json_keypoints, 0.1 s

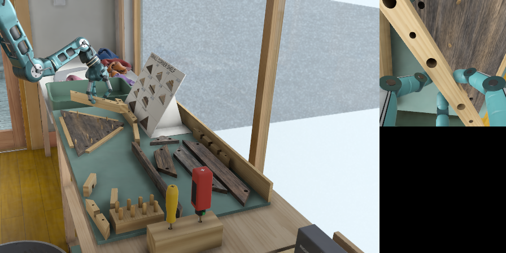R 499 54 117, -2 2 -100, -76 65 3, 31, tips 0 -23 151, 22 13 152, -19 11 151. Base. Camera -406 -1437 725, 65 65 -39, 72 -69 4
{"arm": {"points": [501.7, 51.9, 236.8, 518.1, 37.1, 116.1, 479.5, 70.3, 117.6], "thumb": [0.0, -23.0, 151.3], "index": [22.4, 12.9, 152.5], "middle": [-19.4, 11.2, 151.4]}, "base": [0.0, 0.0, 0.000]}

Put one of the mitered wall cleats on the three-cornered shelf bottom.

{"arm": {"points": [493.5, 77.0, 211.8, 507.4, 66.1, 91.7, 478.3, 87.7, 91.8], "thumb": [0.0, -17.9, 149.4], "index": [11.8, 7.1, 147.8], "middle": [-11.9, 7.0, 148.3]}, "base": [0.1, 0.0, 0.001]}
